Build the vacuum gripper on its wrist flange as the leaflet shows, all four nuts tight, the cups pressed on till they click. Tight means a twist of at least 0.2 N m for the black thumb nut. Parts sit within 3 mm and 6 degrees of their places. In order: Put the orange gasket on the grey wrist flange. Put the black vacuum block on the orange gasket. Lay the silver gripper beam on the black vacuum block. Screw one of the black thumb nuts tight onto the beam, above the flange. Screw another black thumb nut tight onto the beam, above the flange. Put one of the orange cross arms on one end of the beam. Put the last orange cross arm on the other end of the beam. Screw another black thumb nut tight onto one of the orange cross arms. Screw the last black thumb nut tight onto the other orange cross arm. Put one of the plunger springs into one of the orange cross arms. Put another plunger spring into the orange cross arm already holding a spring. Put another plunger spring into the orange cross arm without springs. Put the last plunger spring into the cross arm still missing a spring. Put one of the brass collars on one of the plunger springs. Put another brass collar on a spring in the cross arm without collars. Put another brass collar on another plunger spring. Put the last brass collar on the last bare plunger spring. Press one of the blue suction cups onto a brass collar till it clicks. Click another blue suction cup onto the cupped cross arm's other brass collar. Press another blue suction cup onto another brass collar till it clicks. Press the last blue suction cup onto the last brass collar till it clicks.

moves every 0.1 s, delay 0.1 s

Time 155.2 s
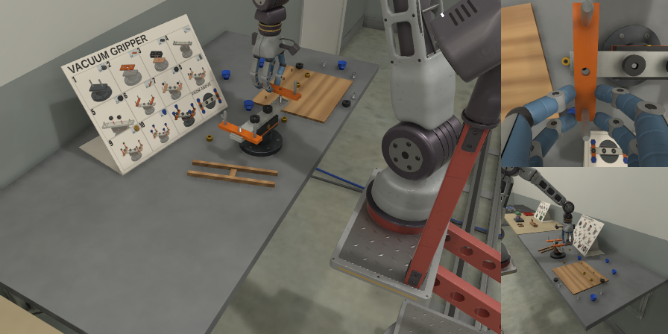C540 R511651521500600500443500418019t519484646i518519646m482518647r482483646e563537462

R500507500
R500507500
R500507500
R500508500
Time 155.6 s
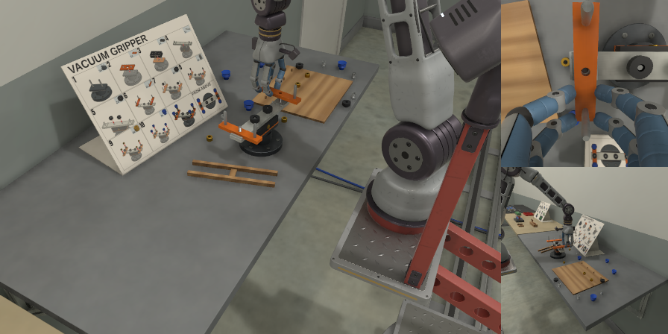C540 R511654522500600500443500418019t519484646i518519646m482518647r482483646e562537463

R500509500
R500507500
R500505500
hold
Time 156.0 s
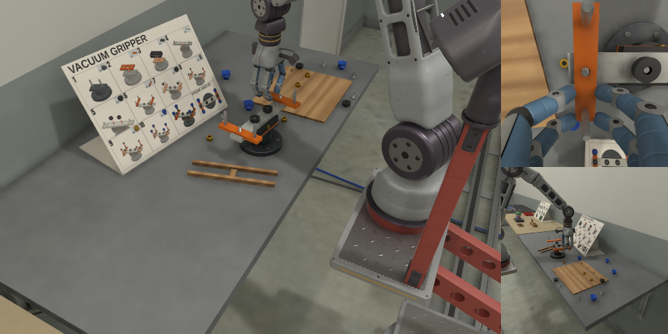C540 R511658522500600500443500418019t519484646i518519646m482518647r482483646e560538465

hold
Rt500509497i500486494
hold
hold
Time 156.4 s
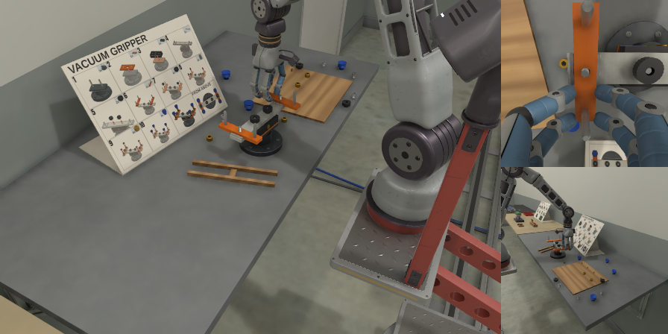C540 R511659522500600500443500418019t519484646i518519646m482518647r482483646e560538465

R500500500500499500500t500507497i500490496m500489496r500510496
Rt500503499i500497499m500496499r500504499
Rt500499500i500501500m500501500r500499500
hold
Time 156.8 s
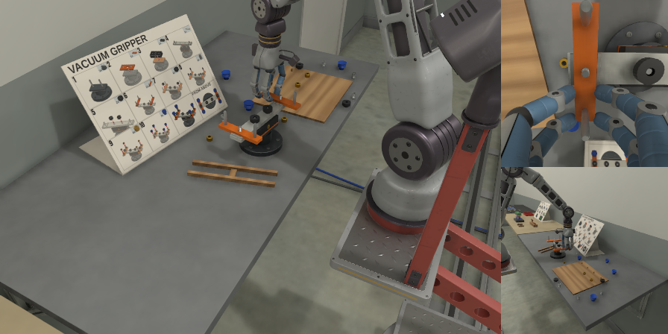C540 R511659522500600500444500417019t519484647i518519646m482518647r482483647e560538465

R500498500t500499500m500501500r500499500
R500496500t500499500i500501500
R500488500t500497500i500503500m500503500r500497500
R500479500500501500500t500493500i500507500m500506500r500494500
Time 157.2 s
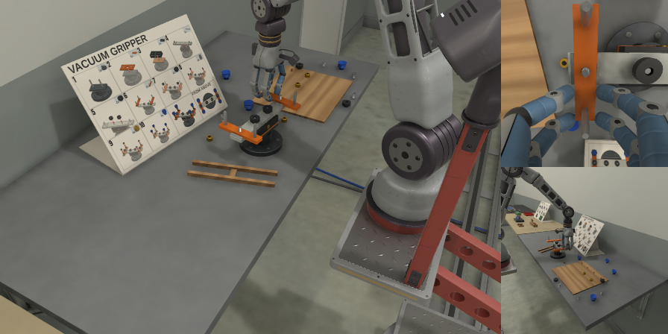C540 R511658522500600500444500417023t519482647i518521646m482520647r482481647e561538465

R500464500t500493500r500494500
R501456504500501500500
R508470521500502500500i500501500m500502499
R515494540500503499500i500499500
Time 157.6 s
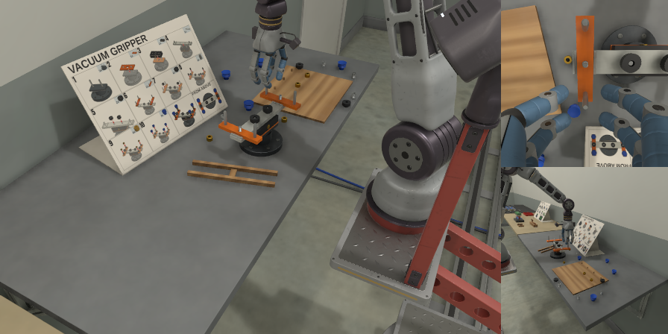C540 R511644522500600500443500418036t519475647i518527646m482525647r482475647e565535460

R519511552499503499500
R521517554500503500500
R521519554
R521519554501502500500
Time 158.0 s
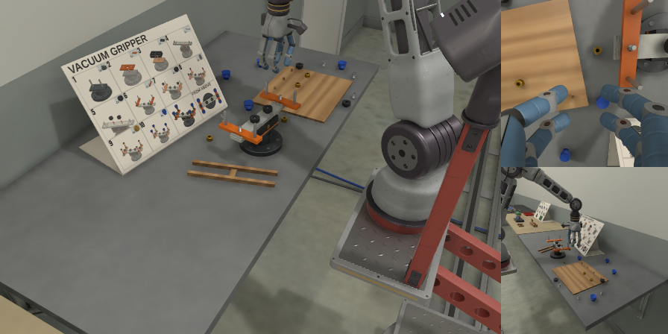C540 R518645542500600499440499420036t519474647i518526646m482526646r482475647e564540471

R521520554500503500500
R521519554501503500500
R520519554501503500500
R520519554
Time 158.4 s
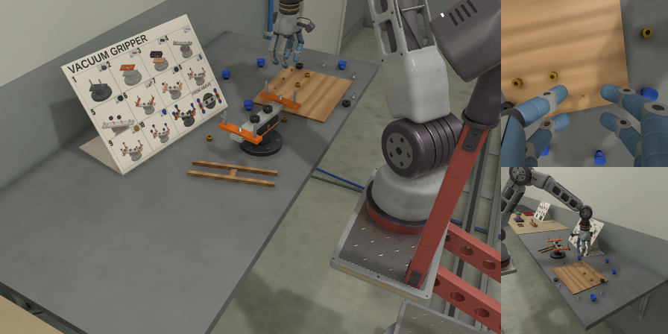C540 R527653565500600499437499423036t519474647i518526646m482526646r482475647e563549488

R521519554501502500500
R521518553501503499500
R520518552501503499500
R518517548501502500500
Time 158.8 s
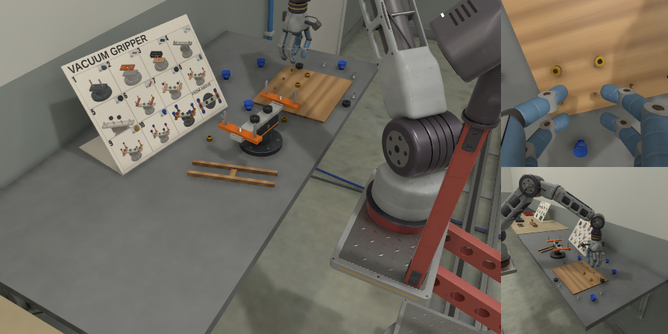C540 R534660585500600499434499424036t519474647i518526646m482526646r482475647e564563505

R514513537501502500500
R509509525
R505505513
hold
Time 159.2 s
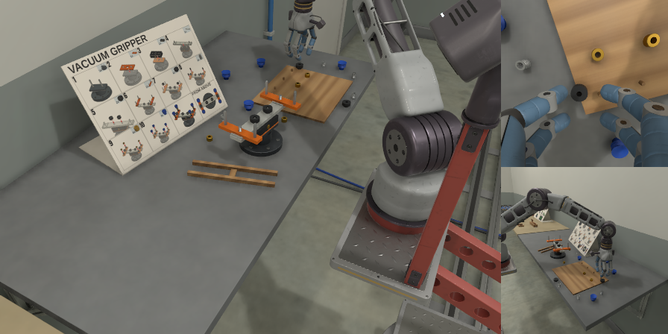C540 R541666603500600500432500427036t519474647i518526646m482526646r482475647e566576517

hold
hold
R499507500t500504500i500497501m500497501r500504500
R499515500t500506499i500496500m500496500r500506499
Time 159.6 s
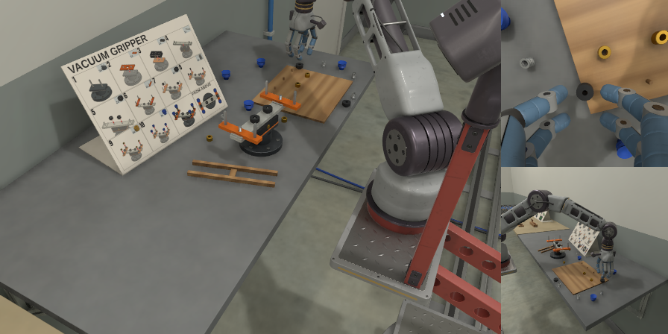C540 R542667605500600500432500427036t519474647i518526646m482526646r482475647e566577518

R500519500t500506500i500495500m500495500r500506500
R500516500t500506500i500495500m500494500r500505500
R500515500t500505500i500495500m500495500r500505500
R500513500t500505500i500495500m500495500r500505500
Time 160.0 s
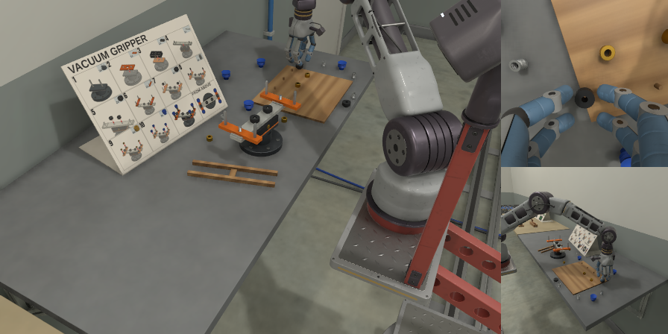C540 R542674605500600500432500427025t519481647i518521647m482521647r482480647e565580519

R500509500t500505500i500495500m500495500r500505500
R500505500t500505500i500495500m500495500r500505500
R500503500t500505500i500495500m500495500r500505500
Rt500505500i500495500m500495500r500505500
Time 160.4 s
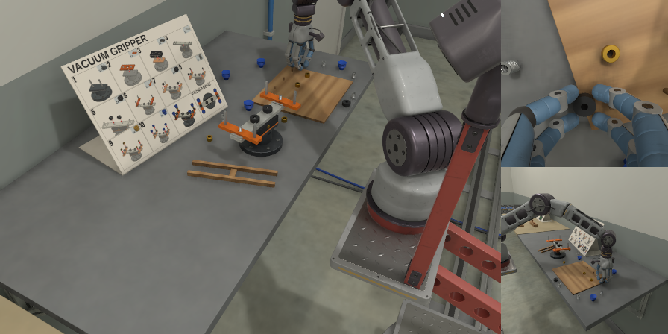C540 R541678605500600500432500427013t519487647i518516647m482516647r482486647e565581520

Rt500505500i500495500m500495500r500505500
Rt500505500i500495500m500495500r500505500
Rt500504500i500495500m500495500r500505500
Ri500494500m500494500r500505500
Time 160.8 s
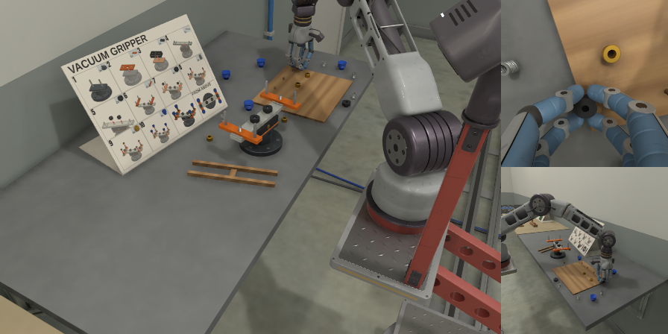C540 R542678605500600500432500427001t519493647i518510647m482510647r482491647e565581520

Rt500503498i500496498m500496498r500504498
Rt500507496i500490495m500490495r500510495
R500499500t500511494i500485491m500485491r500516491
R500496500t499511495i500484492m500484492r500516492
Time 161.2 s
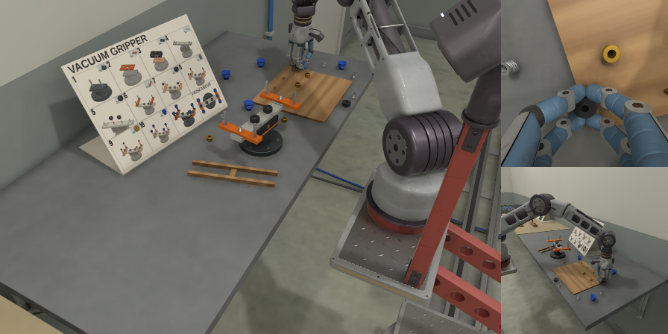C540 R542678605500600500432500427000t519495646i518508647m482507647r482494647e565581520

R500492500t499511495i500484492r500516492
R500488500
R500483500
R500480500
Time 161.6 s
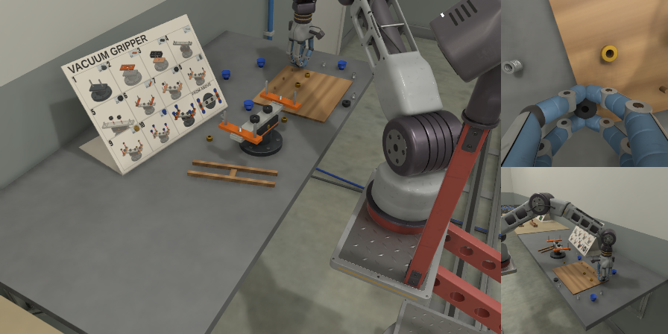C540 R542676605500600500432500427000t519496646i518507646m482506646r482495646e565580519

R500481500
R500485500
R500492500
hold
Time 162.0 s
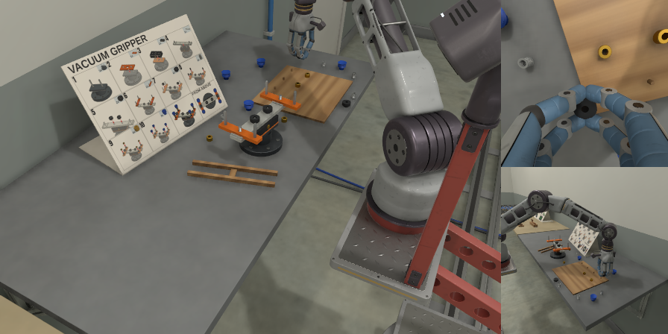C540 R542668605500600500432500427000t519496646i518507646m482506646r482495646e566577518

R500500500
hold
R499499499
R497496492500497500500
R493491482500493500500
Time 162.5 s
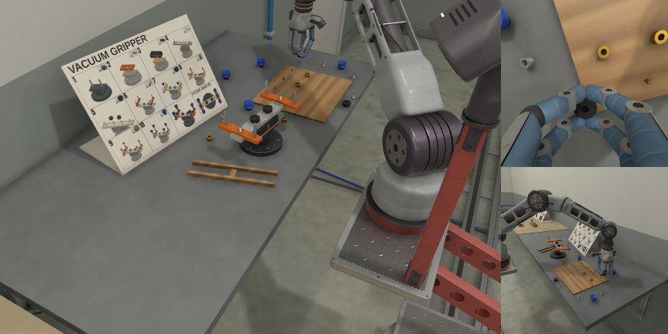C540 R541667605500600500432500427000t519496646i518507646m482506646r482495646e566577518

R488484470500489500500
R483479460500485500500
R480475453500482500500
R479474451499481500500
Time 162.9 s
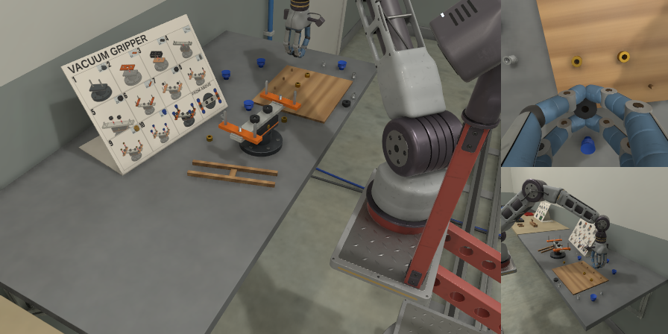C540 R537661593500600501444501417000t519496646i518507646m482506646r482495646e564566509

R479473450499481500500
R479474449499481500500
R479475449499481500500
R479477449499480500500
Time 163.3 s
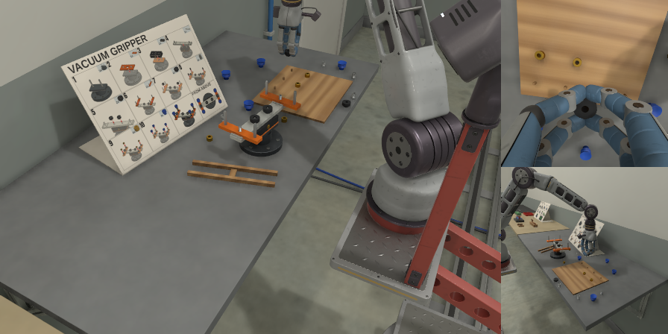C540 R528650572500600501469501405000t519496646i518507646m482506646r482495646e563551492

R478479448499480500500
R478482446499480500500
R477486446499480500500
R477488446500480500500
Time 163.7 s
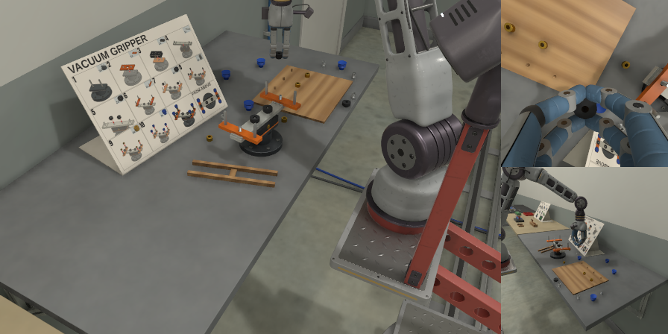C540 R519641549500600500498500400000t519496646i518507646m482506646r482495646e564541475

R477492445500480500500
R477495444499480500500
R477499445499480500500
R477502445499480500500
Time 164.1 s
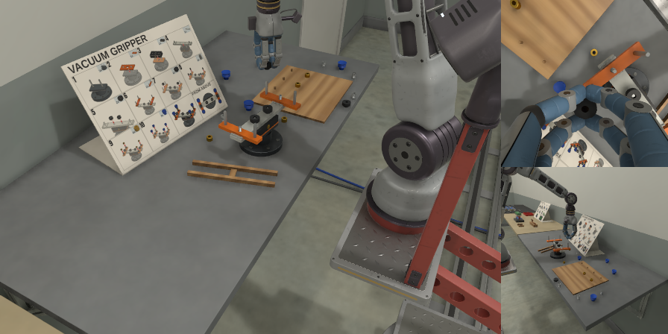C540 R508638523500600501531501405000t519496646i518507646m482506646r482495646e565536460

R477505444499480500500
R477507445499481500500
R477508445499481501500
R477509446499481501500
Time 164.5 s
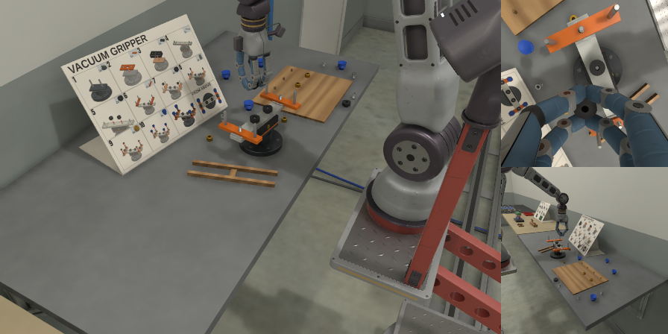C540 R499640499501600501557500418000t519496646i518507646m482506646r482495646e566533450

R478509447499481500500
R479509451499483500500
R484506462499487500500
R489504474499491500500
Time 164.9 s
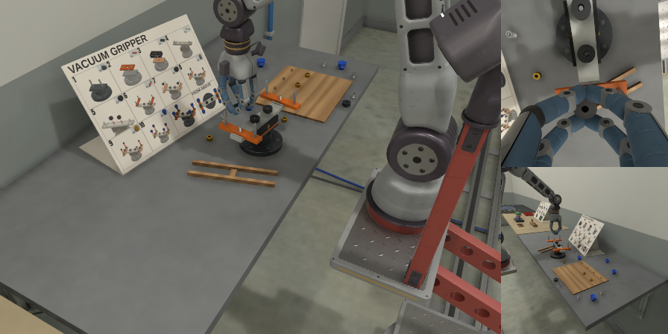C540 R490644478500600500576500435000t519496646i518507646m482506646r482495646e564533444

R495502487
hold
R500500500500500501500
hold
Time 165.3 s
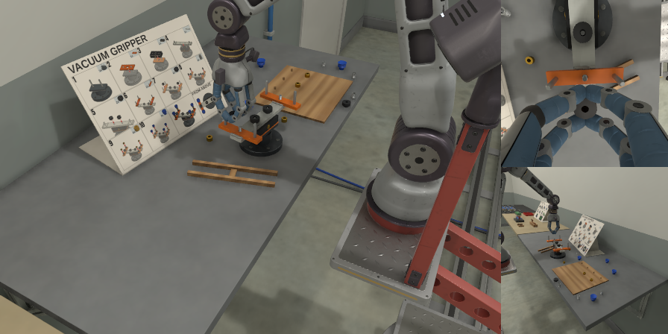C540 R488644473500600500580500440000t519496646i518507646m482506646r482495646e563533442

hold
R503506505
R506511508
R507514509
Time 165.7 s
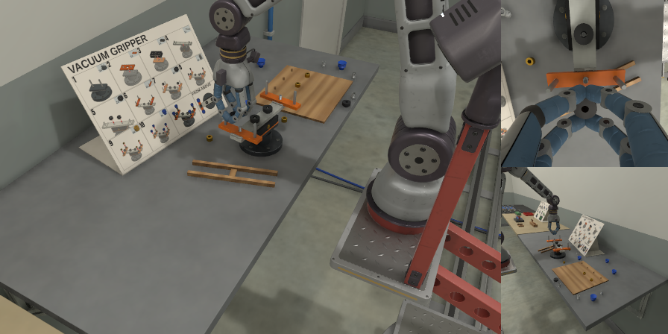C540 R489646474500600500580500440000t519496646i518507646m482506646r482495646e563533442

R507513508
R505512506
R502510502
R500508500
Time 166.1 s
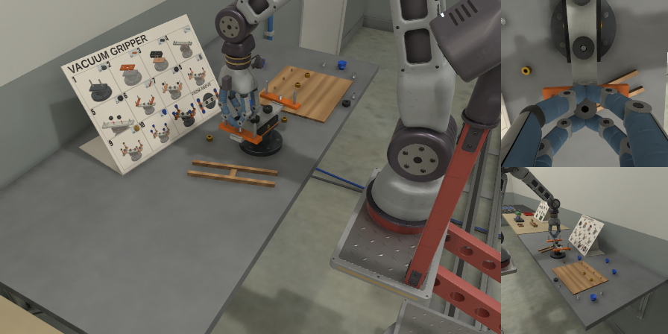C540 R491651477500600500580500440000t519496646i518507646m482506646r482495646e561533444

R500507500
R500507500
R500506500
R500504500
